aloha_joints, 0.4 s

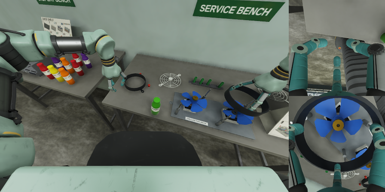R joints 111 81 -107 95 -124 114 62, 401 -540 181, 0 0 -100, -6 100 0, 142, tips 0 -79 142, 70 42 147, -69 42 148. L joints 105 35 -106 101 -109 97 -34, 497 163 176, 0 0 -100, 36 -93 0, 48, tips 0 32 146, 28 -16 146, -28 -16 147. Torso joints 474. Base. Head 0 52. Camera 98 -3 583, 62 0 -79, 0 -100 0
[1.829, 0.604, -1.845, 1.770, -1.901, 1.689, -0.588, 0.34, 0.000, 0.032, 0.146, 0.028, -0.016, 0.146, -0.028, -0.016, 0.147, 1.932, 1.420, -1.862, 1.661, -2.170, 1.990, 1.084, 1.00, 0.000, -0.079, 0.142, 0.070, 0.042, 0.147, -0.069, 0.042, 0.148, 0.474, 0.000, 0.000, 0.000, 0.001, 0.902]

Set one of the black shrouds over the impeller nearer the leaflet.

[1.827, 0.604, -1.845, 1.766, -1.900, 1.687, -0.592, 0.34, 0.000, 0.031, 0.146, 0.027, -0.016, 0.146, -0.028, -0.016, 0.147, 1.931, 1.415, -1.863, 1.658, -2.170, 1.990, 1.086, 1.00, 0.000, -0.133, 0.095, 0.118, 0.071, 0.089, -0.119, 0.070, 0.090, 0.474, -0.015, -0.001, -0.065, 0.001, 0.902]
